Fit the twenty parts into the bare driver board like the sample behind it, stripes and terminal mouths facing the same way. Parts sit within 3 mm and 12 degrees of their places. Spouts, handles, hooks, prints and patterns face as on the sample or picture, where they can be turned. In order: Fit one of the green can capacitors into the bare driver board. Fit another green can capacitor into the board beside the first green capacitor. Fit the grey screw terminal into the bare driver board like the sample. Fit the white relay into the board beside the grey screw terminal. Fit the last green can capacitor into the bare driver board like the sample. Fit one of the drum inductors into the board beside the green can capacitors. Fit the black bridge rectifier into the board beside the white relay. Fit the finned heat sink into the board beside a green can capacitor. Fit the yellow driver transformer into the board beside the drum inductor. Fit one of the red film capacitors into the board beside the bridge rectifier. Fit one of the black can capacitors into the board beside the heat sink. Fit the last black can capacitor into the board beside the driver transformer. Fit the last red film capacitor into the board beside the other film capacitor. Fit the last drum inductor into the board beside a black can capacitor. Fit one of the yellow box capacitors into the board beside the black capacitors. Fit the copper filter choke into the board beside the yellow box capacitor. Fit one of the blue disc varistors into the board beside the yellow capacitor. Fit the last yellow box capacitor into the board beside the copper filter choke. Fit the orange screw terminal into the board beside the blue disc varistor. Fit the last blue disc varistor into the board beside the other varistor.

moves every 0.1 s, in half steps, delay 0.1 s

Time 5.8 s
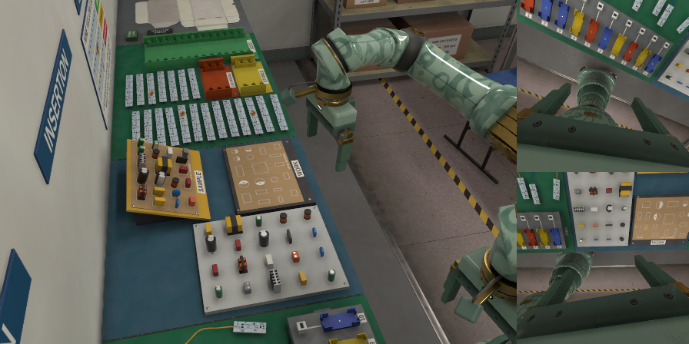C542 R535657435499600500460500592110e582626484 L580661336500600501460500592110e608603269

hold
L499496494500498500500
L497492486500496500500
R502498499 L491482468500490500500
L487472448500484500500
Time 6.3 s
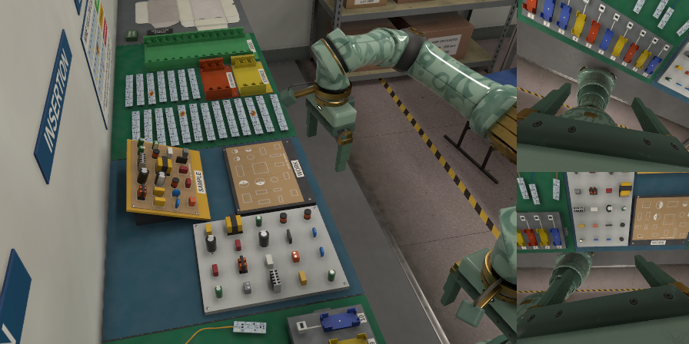C542 R535657435499600500460500592110e582626484 L580660333500600501458500591110e609602268

L486464430500478500500
L486458418500474500500
L488454413500472500500
L492452413498472501500
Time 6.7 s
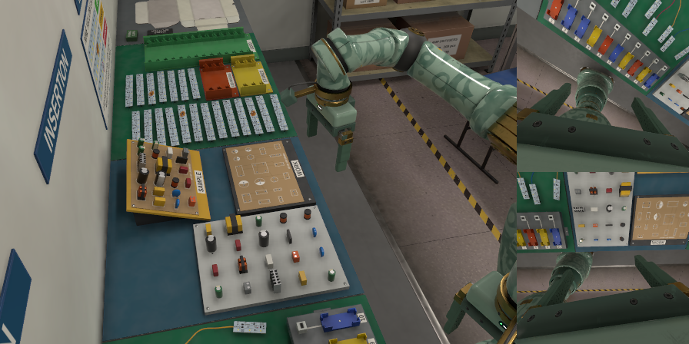C542 R535657435499600500460500592110e582626484 L576652317500600501443499582110e617599260

L498452410498472501500e554486461
L503454411500474500500
L506458416500476500500
L508462424497478499500
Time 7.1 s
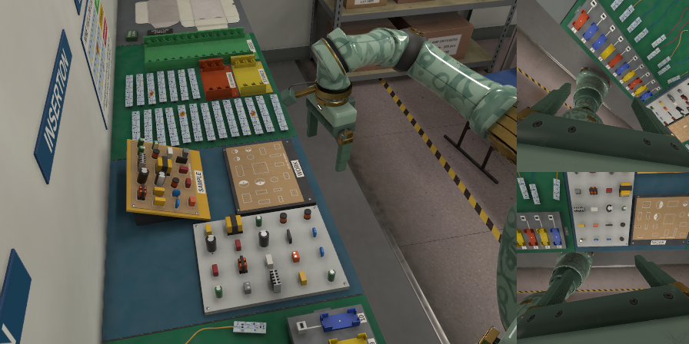C542 R535657435499600500460500592110e582626484 L576642298499600501427499569110e629595251

L508470445497482499500
L507480467500488500500
L504490482500494500500
L502496492
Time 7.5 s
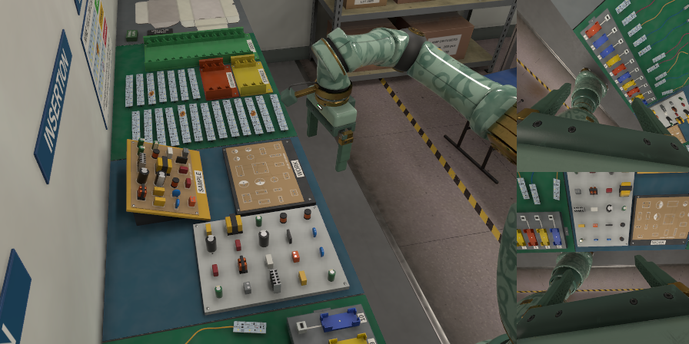C542 R535657435499600500460500592110e582626484 L578637287499600501420499560110e637593247

hold
hold
B500499500
B502493497
B504483492
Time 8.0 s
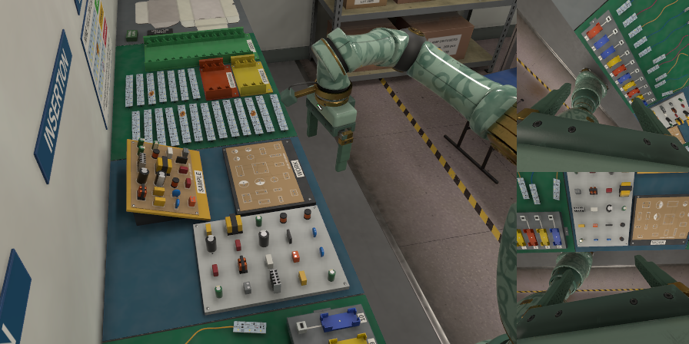C542 R535657435499600500460500592110e582626484 L578636287500600501420499559110e637593247

B507472487
B510461482
B511453479
B512447476
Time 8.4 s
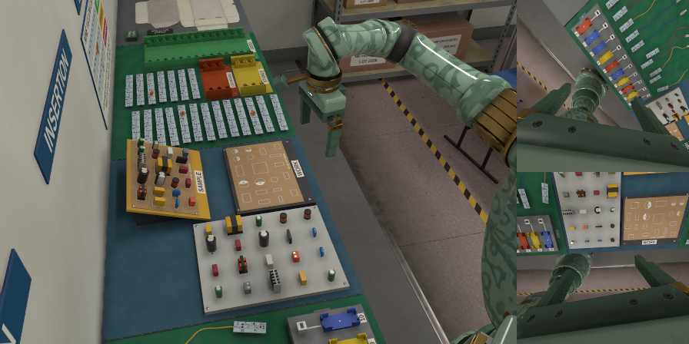C542 R531657449499600500463500593110e579626497 L568636299500600501422499562110e626593257

B514443474
B514441473
B513441474
B513445475
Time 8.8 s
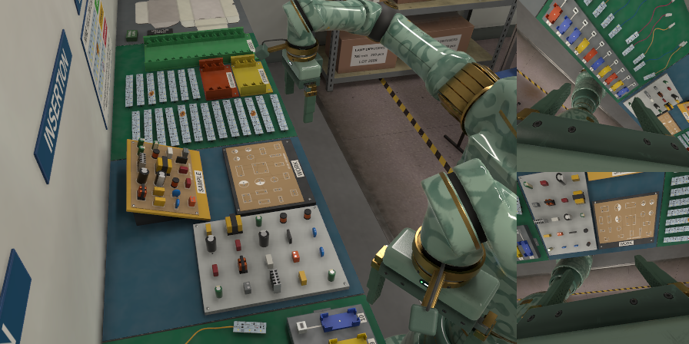C542 R522657480499600500471500596110e574626523 L548637327500600501427499568110e602593281

B512450477
B510458480
B508467485
B506477490
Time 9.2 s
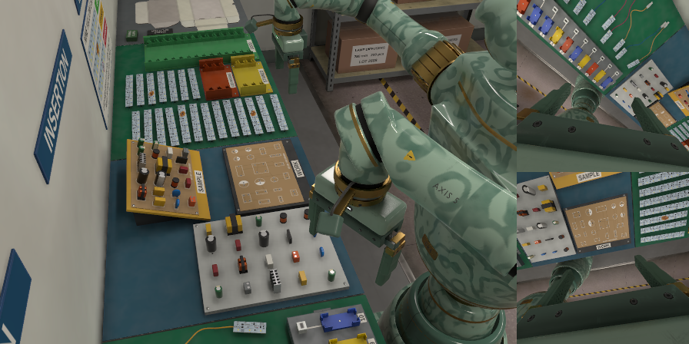C542 R517657508499600499477500597110e572626547 L531637354500600501432500573110e583593304

B503489495
hold
hold
hold
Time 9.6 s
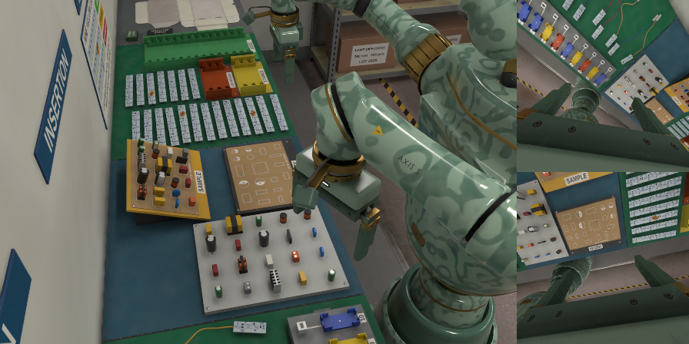C542 R516657516499600500479500598110e572626554 L527636362500600501433500575110e578593310

hold
hold
E512501
E538504
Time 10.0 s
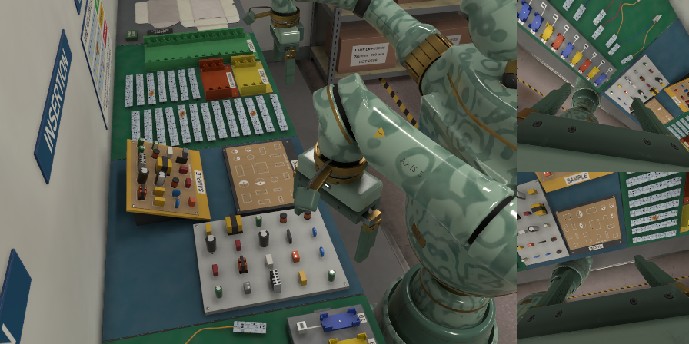C542 R516657515499600500479500598110e572626554 L528636361500600501433499575110e578593310

E569507
E589509
E589508
E567506
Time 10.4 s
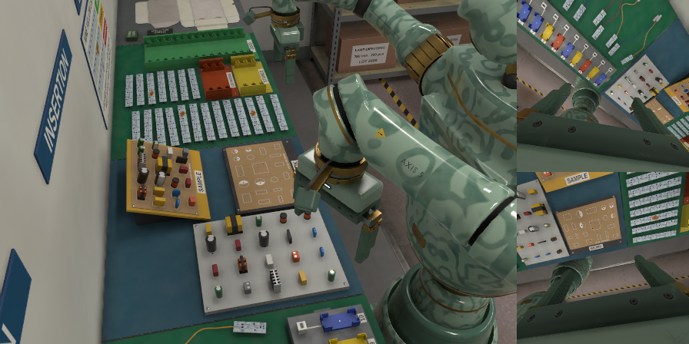C542 R516657515499600500479500598110e572626554 L528636361500600501433499575110e578593310

hold
hold
hold
hold
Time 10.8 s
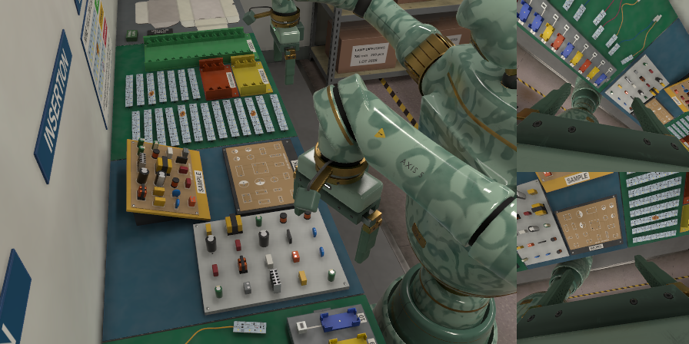C542 R516657515499600500479500598110e572626554 L528637361500600501433499575110e578593310

hold
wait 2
R500506498e498510499 L500506500e504496501
R500522498e494530500 L500522498e508496506
R500538498500500498500e492548500 L498536499e508506506
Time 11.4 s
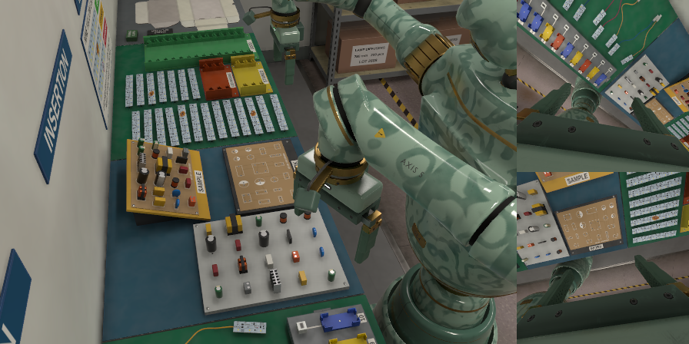C542 R516657515499600500479500598110e571627554 L528637361500600501433499574110e578592310

R498544499e492554500 L498542500e505516505
R500538498e496548501 L500536500e505516503
R504522499498500500500e500534502 L504520501e506504500
Re502516501 L506504500e507494502
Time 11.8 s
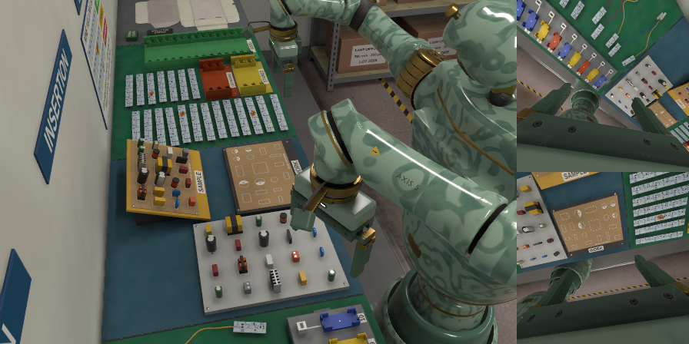C542 R516666515500600500480500598110e570637554 L527646361500600501433499575110e580595311

hold
hold
R500500500
hold
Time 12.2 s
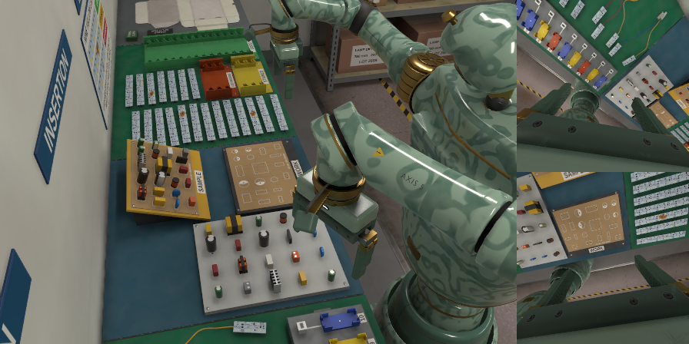C542 R516667515499600499480501598110e570639554 L528646361500600501433499575110e581595312

R500500500500498500500
R496504491500492500500
R483512475502480500500
R470524456501464498500
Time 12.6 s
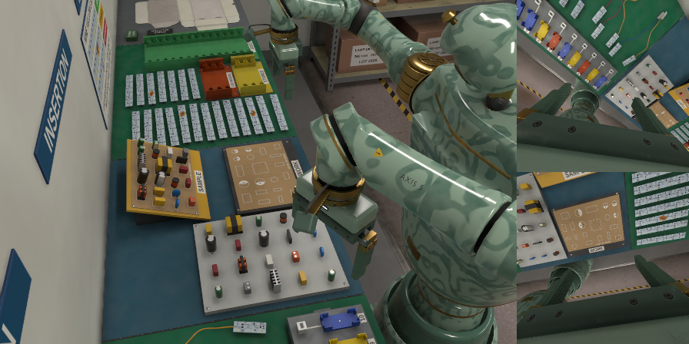C542 R516667514500600499477501597110e570639554 L528646361500600501433499575110e581595312

R461538436501450498500
R456550414501436498500
R456560398501424498500e414510452 L502500500
R459570385500416498500e411512440
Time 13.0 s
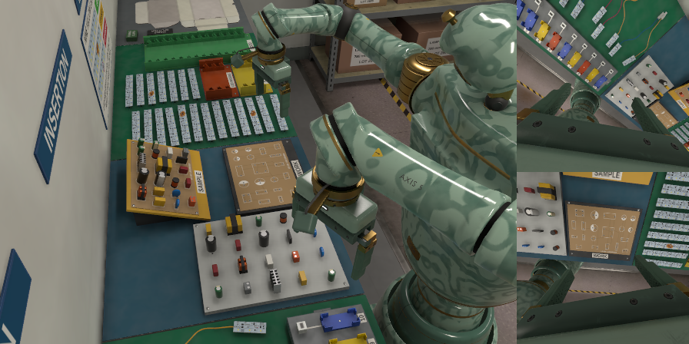C542 R507675501502600502444500583110e556640548 L528646361500600501433499575110e581595312

R466576374498412500500e412518429
R480578371496412501500e422526427
R492574376494416501500e432530426
R500566386494424501500e446530431
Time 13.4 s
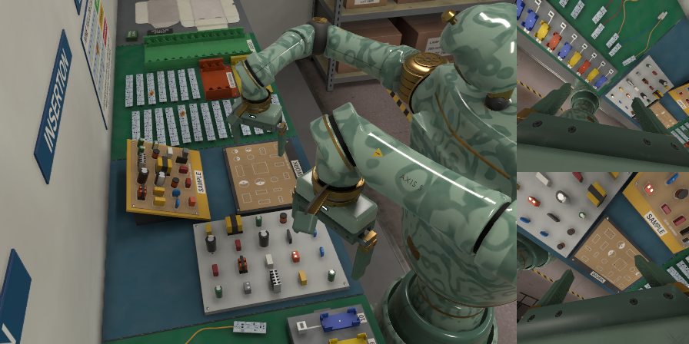C542 R500691475502600503405501532110e537644533 L528646361500600501433499575110e581595312

R507554403495436503500e458528438
R509540428495452503500e472522455
R507524455494470501500e485514475
R503510481496486501500
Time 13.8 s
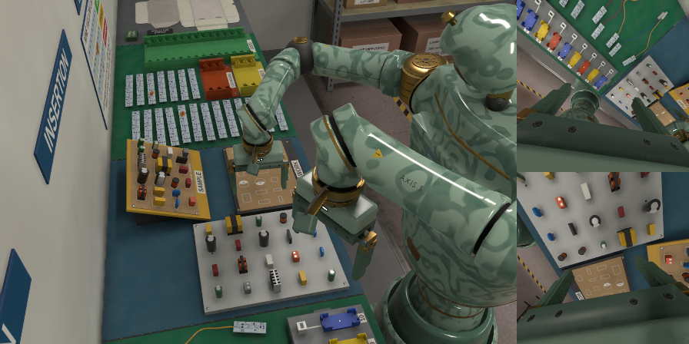C542 R500704454501600502401501485110e527650519 L528647361500600501433499575110e581595312

hold
hold
hold
hold
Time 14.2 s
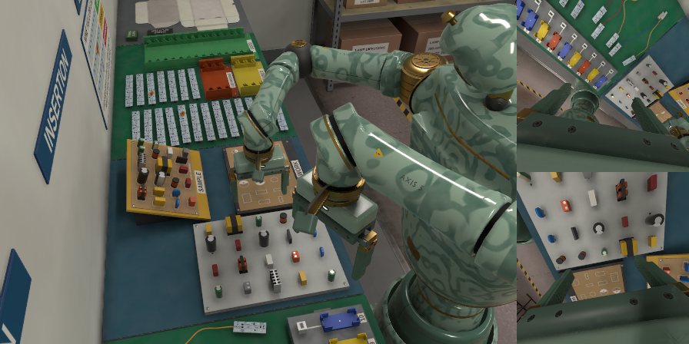C542 R500705452500600500402500479110e526651518 L528646361500600501433499575110e581595312

hold
hold
R502498500
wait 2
R502508501500500500460
R500520502500502500460
R499538502500502502460
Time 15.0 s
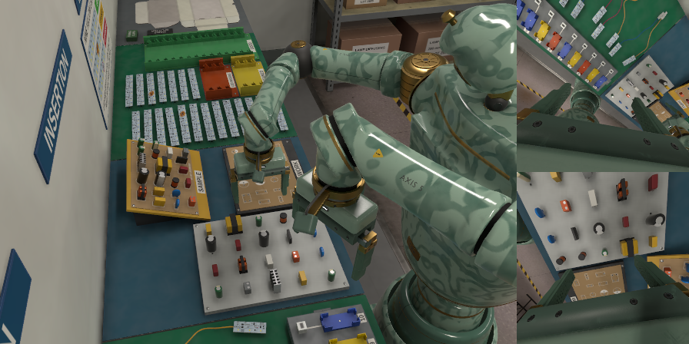C542 R501706452500600500402500479092e527651518 L528646361500600501433499575110e581595312

R499552502500500502460
R498558500500500502465
R498558500
R499544502
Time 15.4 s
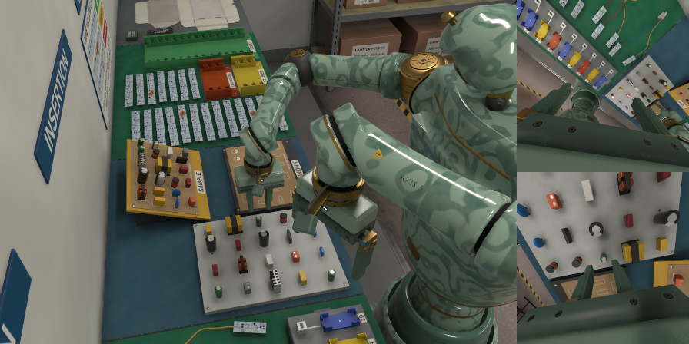C542 R500718452499600501402500480033e527657518 L528646361500600501433499575110e581595312

R500526502498502500500
R500510502
hold
hold
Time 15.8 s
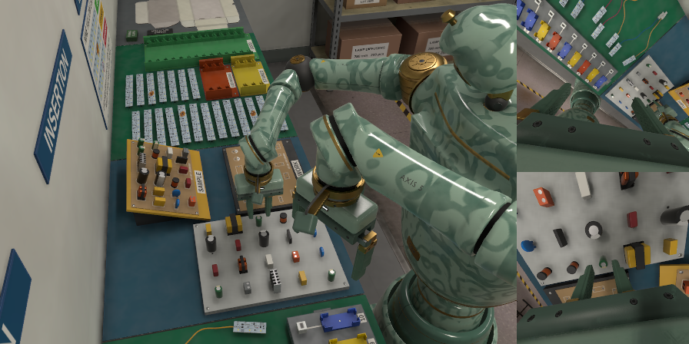C542 R499723452499600500402499481033e528661518 L528646361500600501433499575110e581595312

hold
R500510500
R500522500
R500526500
R500524500
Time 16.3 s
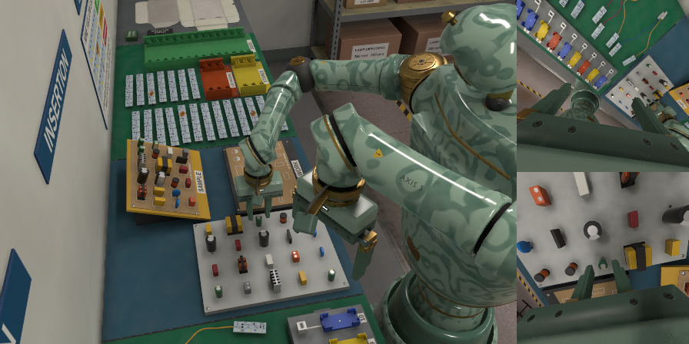C542 R499725452499600500402499481033e528662517 L528646361500600501433499575110e581595312

R502516500
R500508500500500500467
hold
hold
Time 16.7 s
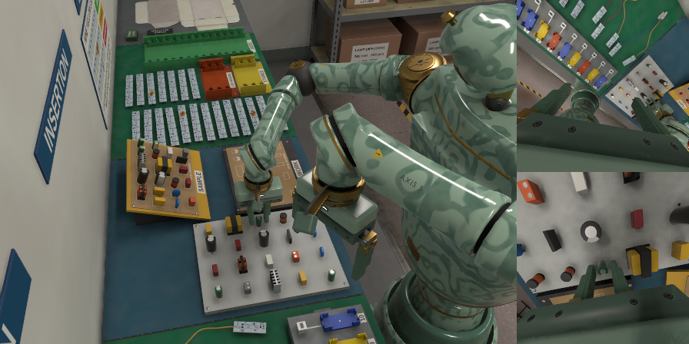C542 R499729452499600500402499481016e529664517 L528646361500600501433499575110e581595312

hold
R502498500
R502490500
R500478500
R500460500
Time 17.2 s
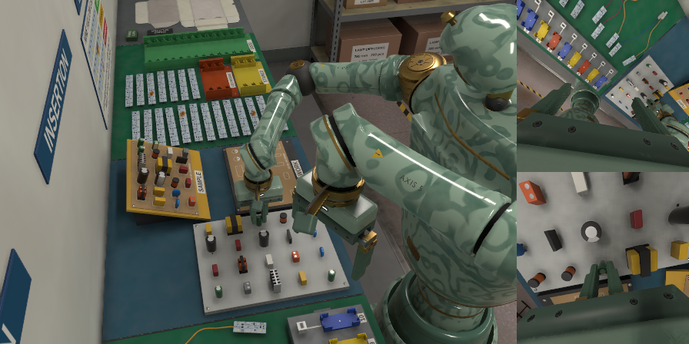C542 R499728452499600500402499481015e529664517 L528647361500600501433499575110e581595312

R500446506502502500500
R492442535502514500500
R483446564500530500500
R477466588500550500500
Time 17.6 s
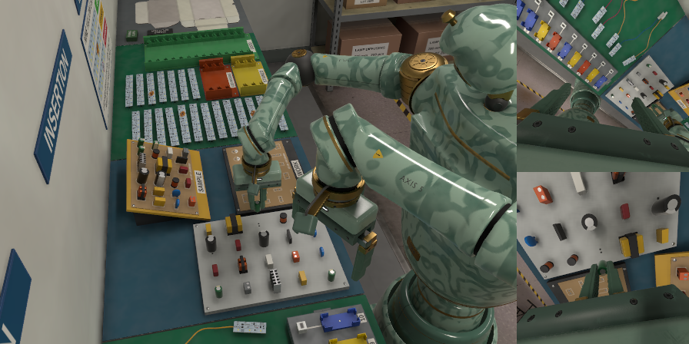C542 R498717457499600501401499488015e529658520 L528647361500600501433499575110e581595312

R475490599500564500500
R473498604500570500500
R473500604500570500500
R473500604500572500500
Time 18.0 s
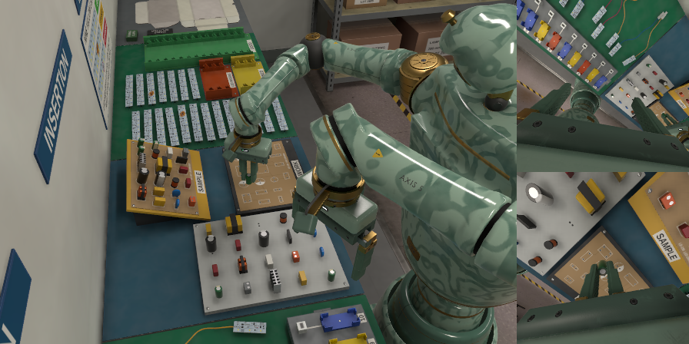C542 R492714479499600500407499536015e537653533 L528647361500600501433499575110e581595312

R473500606502572500500
R473498606502572500500
R473498604500570502500
R473500604500568502500
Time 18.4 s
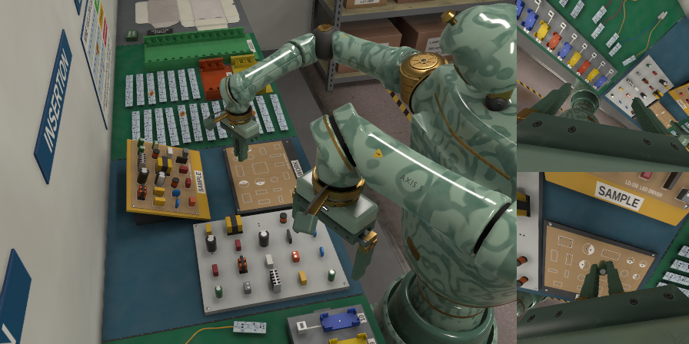C542 R487714502500600500439500579015e546651540 L528647361500600501433499575110e581595312

R474502601502562500500
R477512588502548500500
R481524571502530501500
R490536542500514502500
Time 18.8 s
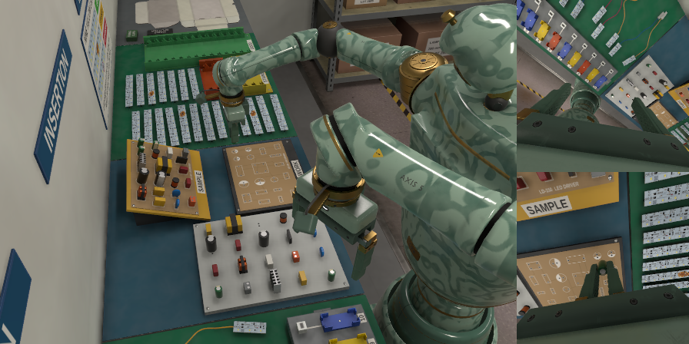C542 R481716523500600500477500597015e549650543 L528646361500600501433499575110e581595312

R498540515500504502500
R500532502
R501520498
R501510498
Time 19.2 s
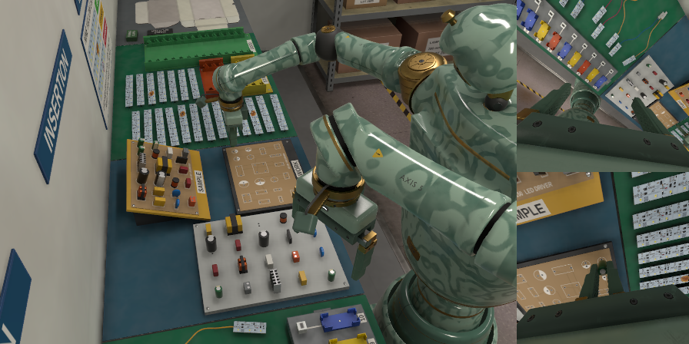C542 R480723526499600501481499598015e549652543 L528647361500600501433499575110e581595312

hold
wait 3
R506502499
R512506499
R510510499500500498500
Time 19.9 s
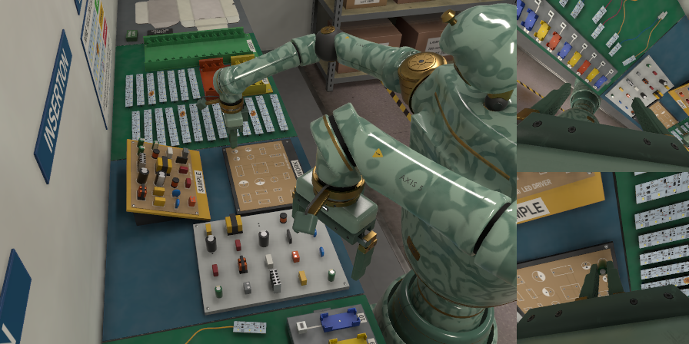C542 R481724526499600501480499598015e549653543 L528647361500600501433499575110e581595312

R504510501
R498510500
R498510500
R500512500
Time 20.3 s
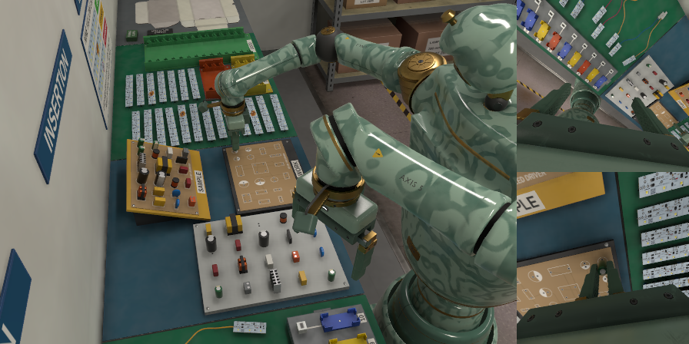C542 R482727526500600500480500598015e549654543 L528647361500600501433499575110e581595312

R502512500
R502504500
R502500500500500500500
hold
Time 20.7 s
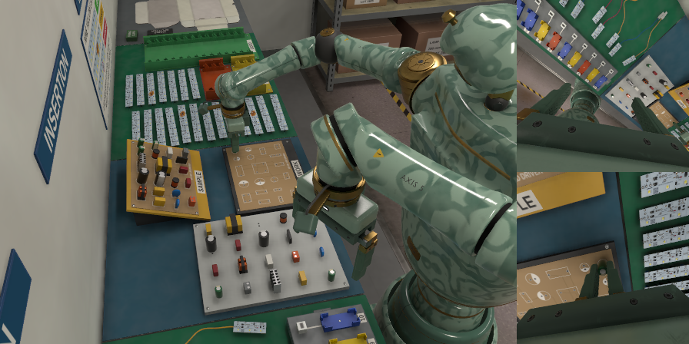C542 R482728526500600500480500598015e549654542 L528646361500600501433499575110e581595312

hold
R500500500500500500510
R500500500500500500508
hold
